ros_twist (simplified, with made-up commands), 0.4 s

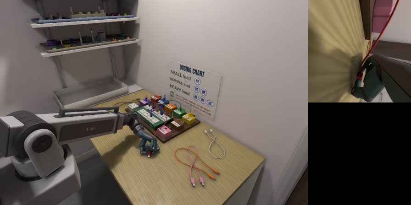R 466 -95 4, -59 -55 -60, 69 -73 -1, 7, tips 17 29 104, 18 66 105, 6 36 87, -8 31 78, -18 33 70. Base. Camera 45 -591 693, 60 63 -49, 72 -70 -3

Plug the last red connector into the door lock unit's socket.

twist: {linear: {x: 0.000, y: 0.000, z: 0.000}, angular: {x: 0.00, y: 0.00, z: 0.00}}
gripper: {position: 0.000}
thumb: {thumb_x: 0.000, thumb_y: 0.014, thumb_z: 0.000}
index: {index_x: 0.001, index_y: -0.018, index_z: -0.003}
middle: {middle_x: 0.000, middle_y: 0.000, middle_z: 0.000}
ring: {ring_x: 0.000, ring_y: 0.000, ring_z: 0.000}
little: {little_x: 0.000, little_y: 0.000, little_z: 0.000}
cmd_vel: {linear: {x: 0.000, y: 0.000}, angular: {z: 0.000}}
